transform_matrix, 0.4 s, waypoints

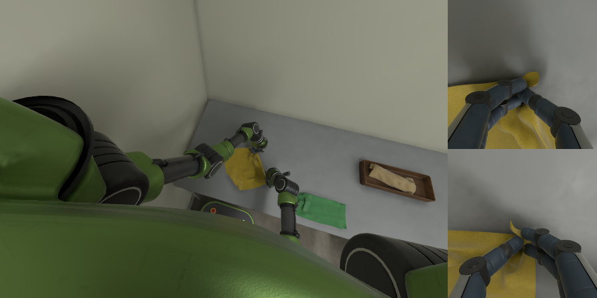R 381 -157 835, 9 0 -100, -82 -57 -7, 0, tips 0 -7 146, 12 7 148, -12 7 147. L 544 -47 818, 0 0 -100, 0 -100 0, 0, tips 0 3 146, 12 -4 147, -12 -7 147. Base. Head 18 66. Camera 90 17 1764, 39 13 -91, 30 -95 0
right matrix: 0.572 -0.815 0.087 0.381 -0.819 -0.574 0.004 -0.157 0.047 -0.073 -0.996 0.835; gripper: 0.000; thumb: 0.000 -0.007 0.146; index: 0.012 0.007 0.148; middle: -0.012 0.007 0.147
left matrix: 1.000 -0.001 -0.004 0.544 -0.001 -1.000 -0.002 -0.047 -0.004 0.002 -1.000 0.818; gripper: 0.000; thumb: 0.000 0.003 0.146; index: 0.012 -0.004 0.147; middle: -0.012 -0.007 0.147
base: 0.000 0.000 0.000
head: 0.310 1.145

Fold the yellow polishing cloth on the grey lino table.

right matrix: 0.572 -0.815 0.087 0.385 -0.819 -0.574 0.000 -0.156 0.050 -0.072 -0.996 0.847; thumb: 0.000 0.003 0.141; index: 0.012 -0.004 0.143; middle: -0.012 0.001 0.144
left matrix: 1.000 0.021 0.003 0.537 0.021 -1.000 0.001 -0.047 0.003 -0.001 -1.000 0.839; thumb: 0.000 -0.007 0.141; index: 0.012 0.004 0.143; middle: -0.012 0.000 0.144
